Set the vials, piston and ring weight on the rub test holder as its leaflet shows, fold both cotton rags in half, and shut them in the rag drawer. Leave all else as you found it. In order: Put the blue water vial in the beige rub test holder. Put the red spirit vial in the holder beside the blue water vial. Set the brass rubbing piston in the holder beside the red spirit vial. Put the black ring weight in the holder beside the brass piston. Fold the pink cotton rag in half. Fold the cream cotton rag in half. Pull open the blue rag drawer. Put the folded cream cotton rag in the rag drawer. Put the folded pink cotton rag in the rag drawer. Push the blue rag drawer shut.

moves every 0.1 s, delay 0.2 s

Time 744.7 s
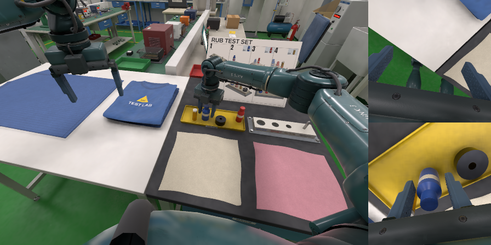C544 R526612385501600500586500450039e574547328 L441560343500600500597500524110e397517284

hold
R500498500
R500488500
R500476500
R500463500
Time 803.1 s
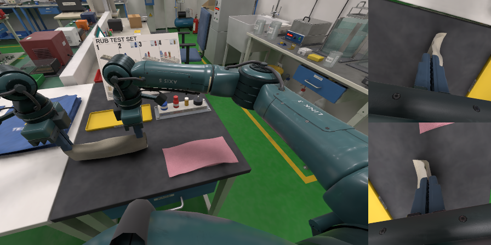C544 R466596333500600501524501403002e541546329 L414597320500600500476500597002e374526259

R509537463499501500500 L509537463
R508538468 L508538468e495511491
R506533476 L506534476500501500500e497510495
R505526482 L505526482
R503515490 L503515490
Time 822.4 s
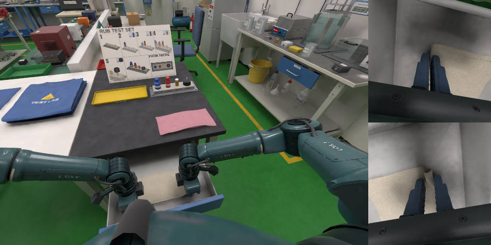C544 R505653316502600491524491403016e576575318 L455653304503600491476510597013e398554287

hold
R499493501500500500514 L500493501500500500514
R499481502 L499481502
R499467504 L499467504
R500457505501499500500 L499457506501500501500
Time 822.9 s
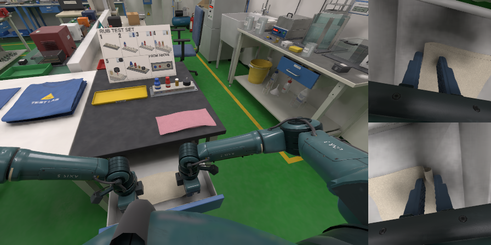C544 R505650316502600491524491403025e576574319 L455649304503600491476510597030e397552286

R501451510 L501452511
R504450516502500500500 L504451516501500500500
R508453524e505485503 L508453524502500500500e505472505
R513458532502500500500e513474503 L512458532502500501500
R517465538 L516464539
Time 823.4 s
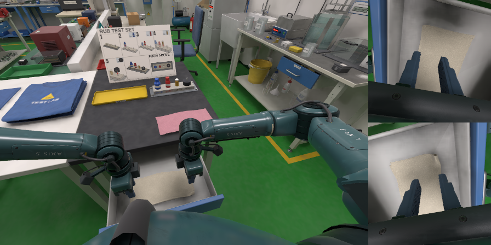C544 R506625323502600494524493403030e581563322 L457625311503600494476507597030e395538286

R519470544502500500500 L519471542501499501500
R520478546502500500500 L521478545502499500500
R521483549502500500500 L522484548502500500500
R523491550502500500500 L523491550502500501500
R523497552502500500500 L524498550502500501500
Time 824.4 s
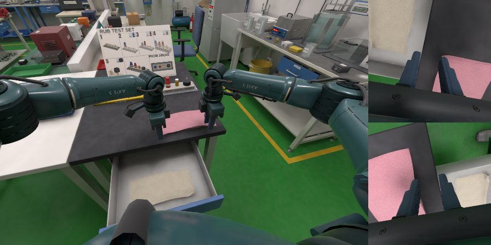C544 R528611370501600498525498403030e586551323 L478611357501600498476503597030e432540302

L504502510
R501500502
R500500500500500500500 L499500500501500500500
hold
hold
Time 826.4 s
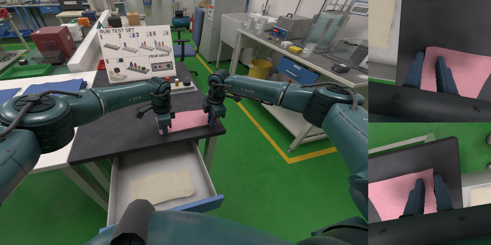C544 R531619377500600502525502403007e584555323 L479619365500600502475498597011e440546303

R500504505 L498504505
hold
L498503503
hold
hold
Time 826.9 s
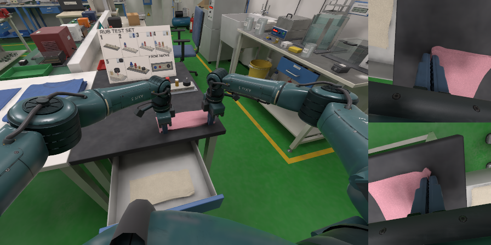C544 R530619378500600501525501403002e582555324 L480619366500600501476499597002e442547303

hold
R499490503 L497490503
R497476503 L496476503
R493461500499500500500 L493461501499500500500
R488454496 L489454497
R479452493 L480452493
R472456488499500499500 L473455488498500500500
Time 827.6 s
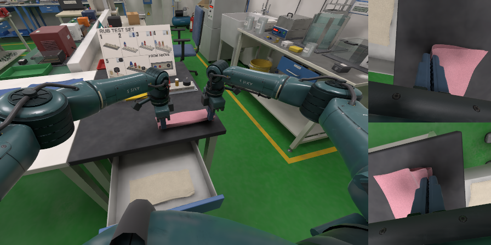C544 R528608378500600500525500403002e581549325 L477608366500600501476499597002e437539303

R467462480498500499500 L467463480
R464471472 L464472472498500500500
R463484464498500500500 L463484464498500500500
R464495459 L464495460
R467508458498500500500 L466508458497500499500
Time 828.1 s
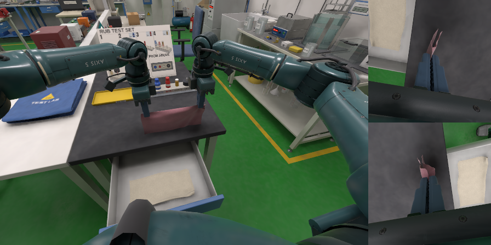C544 R512588369501600499525499403002e574542328 L462588356500600499475501597002e414526296

R471518460498500500500 L469519460
R478534470498500500500 L478535470497500500500e474510484
R488546482498500500500 L488548483
R495555492498500500500 L496555492498500500500
R499555495 L499556494498500499500
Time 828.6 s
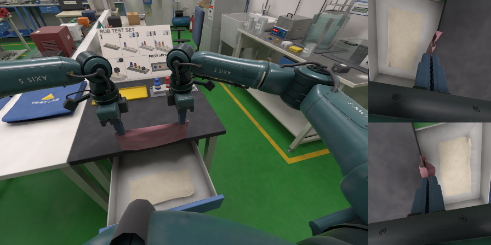C544 R498598350501600496525496403002e568549329 L447598338501600496475504597002e397529287

R503553489499500500500 L503554488
R506549479499500500500 L506548479499500500500
R509540467499500500500 L509539466499500500500
R512532457498500500500 L511531457499500499500
R512530455 L512530455499500499500
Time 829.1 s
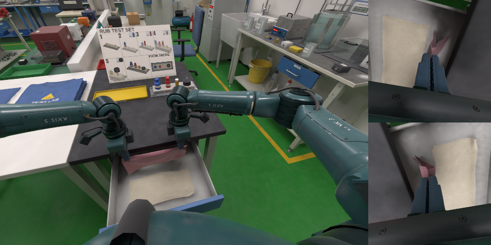C544 R498625343502600494525493403002e570562325 L448625330501600493475507597002e396542287

R511533457 L511534457e498513497
R510536464498500499500 L509537464498500500500e502518499
R508537470 L508536470e503521499
R505533478 L506532478499500499500e504520499
R504526484 L504525484
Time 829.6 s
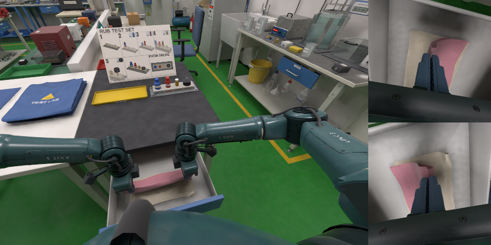C544 R504642322502600491525491404002e576571320 L453642309502600491475509597002e395551285

R502514492 L502514492
R501505497 L501506497
hold
hold
hold
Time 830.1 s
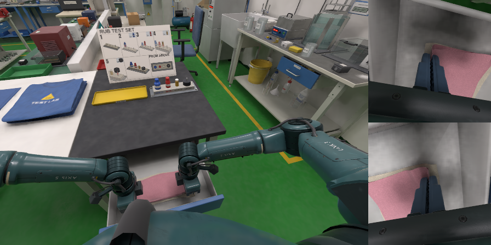C544 R505652316502600491525491404002e576575318 L455652303502600491475509596002e396556285

hold
hold
R500500501
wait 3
R500500500500500500514 L500500500499500500514
hold
hold
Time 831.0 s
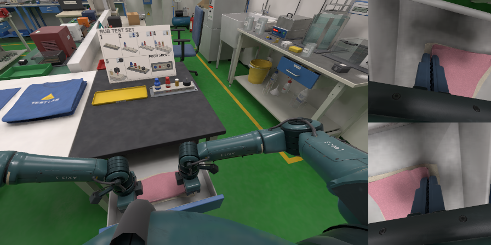C544 R505652316502600491525491404006e576575318 L455651303502600490476510596004e396556285

hold
R500493501500500500516 L500493500501500500534
R500480502501500500500 L499482502
R499466503502501501500 L498469504501500501500
R498456503503501501500 L497461504501500501500
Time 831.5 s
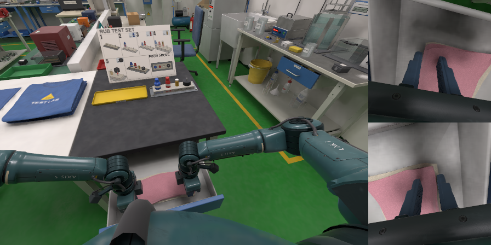C544 R505648317502600492525491404032e577573319 L455648304502600491476509597033e395554285

R496454495504500501500e501479509 L493455503502500501500
R491457479504500500500 L486453501502500500500
R487468464504500500500 L476455498502500501500
R485482454505500501500 L468461495502500501500e475472472
R484492449505500501500 L463466492502500501500
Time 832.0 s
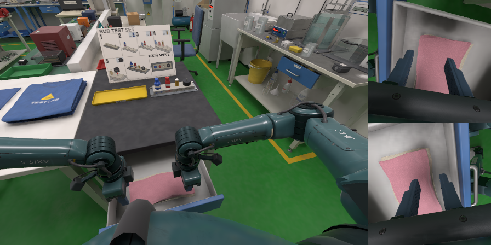C544 R501626310500600499524499403032e575565323 L449625305501600495475505597050e386540279

R484496447504500501500 L460469490502500501500
R485506452504500501500 L459472489502500501500
R487521463503500501500 L462475490
R491530478503500501500 L468479492501500501500
R496531491 L474483494
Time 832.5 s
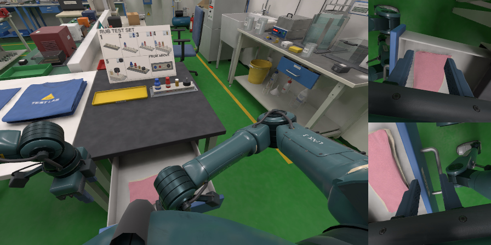C544 R493628285498600507524507403032e558575322 L429609300501600499475501597050e373531257

R499523499 L483488495
R500511501 L492494498
L498499500
R500500500501500500500
hold
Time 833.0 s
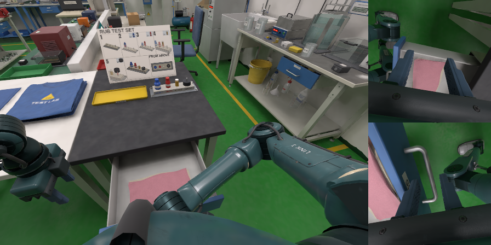C544 R492638283498600509524509403032e556579320 L421604298500600499476501597050e369531248

R500500500
R500505501
R499514502
R499522503
R499527503
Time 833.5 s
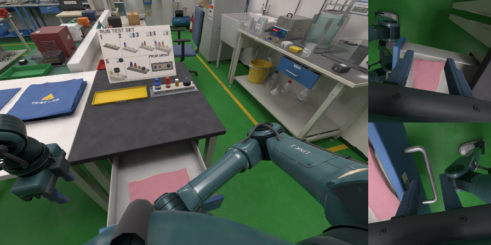C544 R492640284498600510524510403032e556580319 L421604298500600499475501597050e369531248

R499527503
R499523503500499501500
R500515501
R500507501
hold
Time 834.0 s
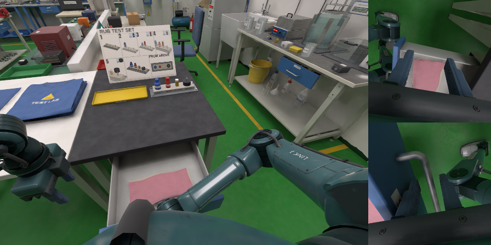C544 R492652285497600510525510404032e557584316 L421604298500600499475501597050e369531248

hold
R500500500500500500475
hold
hold
hold
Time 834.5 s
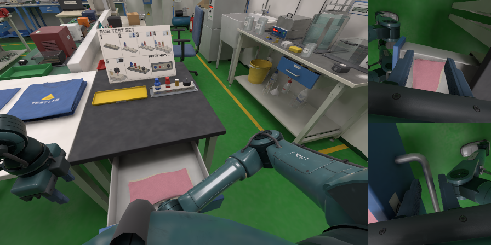C544 R491653285497600510525510404019e557584316 L421604298500600499475501597050e369531248

hold
hold
R498499505502501500500
R496499514504501501500
R493499524507501502500
R491500532510501503500
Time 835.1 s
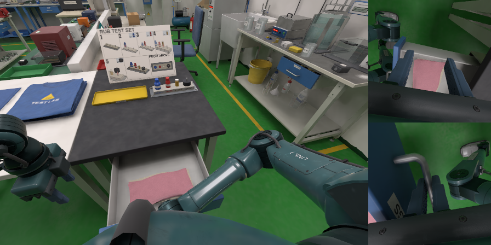C544 R491653286497599511525511404010e557584317 L421604298500600499475501597050e369531248

R490500537512501503500
R489500541513501504500
R488499545514501504500
R487499547514501504500
R487499547515501503500
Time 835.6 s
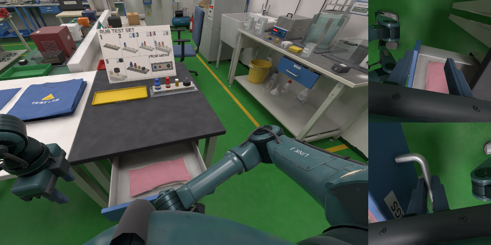C544 R487653303492596528524529408010e557580319 L421604298500600499475501597050e369531248

R487499547515501504500
R487499545514501504500e493494504
R488499544513501504500
R488499541513501504500
R489499537512501503500e491497501
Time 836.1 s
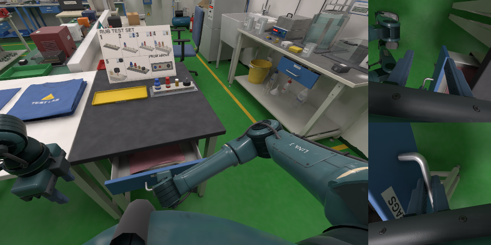C544 R481652328486585551522553418010e554577321 L421604298500600499475501597050e369531248

R491500531509501502500e488492504
R492500525e490492504
R494500518501501501500e495496502
R496500511e498498501
R497500507 Le500496500
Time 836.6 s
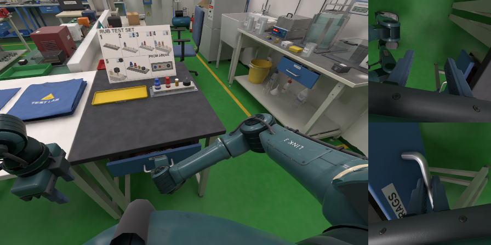C544 R476651345484575564519566427010e550574322 L421604298500600499475501597050e369530248

R498500505
R498500503
R498500502
R498500503
hold
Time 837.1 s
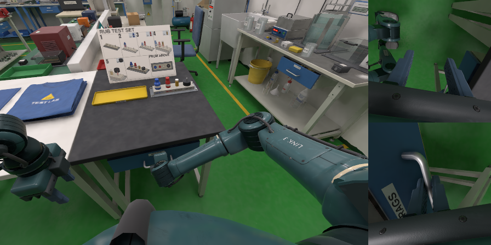C544 R476652348484576564519566427010e549573323 L421604298500600499475501597050e369530249

hold
R500500500500500500500
hold
hold
hold
R500500500
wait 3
R500500500500500500518
hold
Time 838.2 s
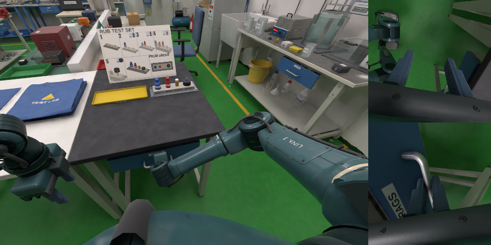C544 R476652348484576564519566427010e550573323 L421604298500600499475501597050e369530249

hold
hold
R501499498
R502491494500501501500
R503483488
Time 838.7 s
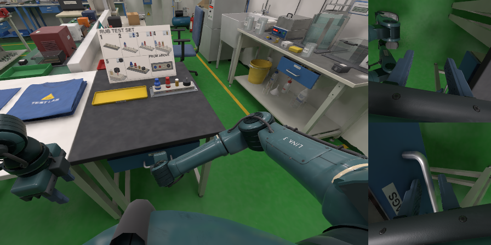C544 R476651348484575564519566427028e550573323 L421604298500600499475501597050e369530248

R504475480
R506470475500500500540
R507466472500500500540
R508466471501500500540
R508468472501500500533
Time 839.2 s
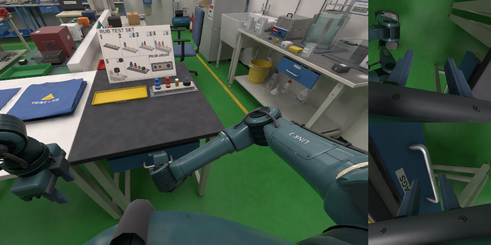C544 R478638337483575564518566427037e554569325 L421604298500600499475501597050e369530249

R507472475e499490504
R506476481500501500500e494485505
R504482485e491482506
R502491491
hold
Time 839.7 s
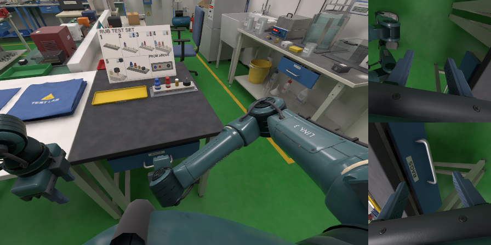C544 R481624325483575564517567427070e553562327 L421604298500600499475501597050e369530249

hold
hold
R500500500
hold
R500500499
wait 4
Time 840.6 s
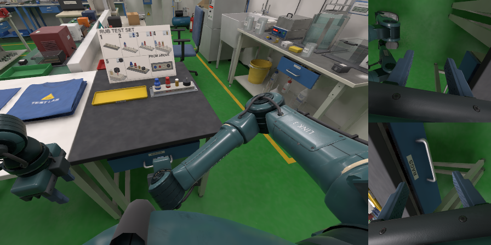C544 R481624324483575564517567427070e552562327 L421604298500600499475501597050e369530249

hold
hold
hold
hold
hold
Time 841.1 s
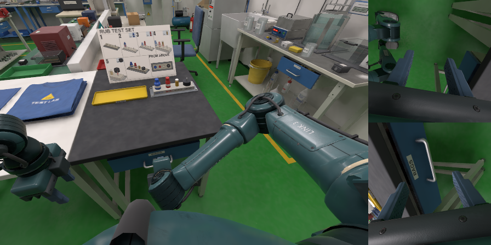C544 R481624324483575564517567427070e552562327 L421604298500600499475501597050e369530249

hold
